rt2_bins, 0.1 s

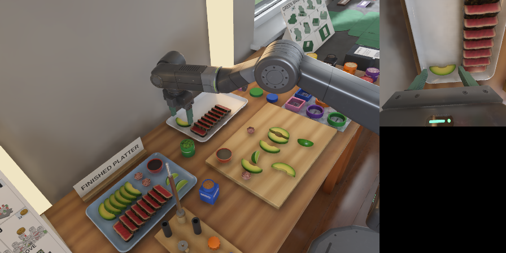R 828 100 40, 0 0 -100, -100 4 0, 77. Base. Camera 245 641 693, 53 -52 -67, -77 -63 -12

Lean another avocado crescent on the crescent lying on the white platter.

0 120 129 137 130 127 128 62 128 128 128
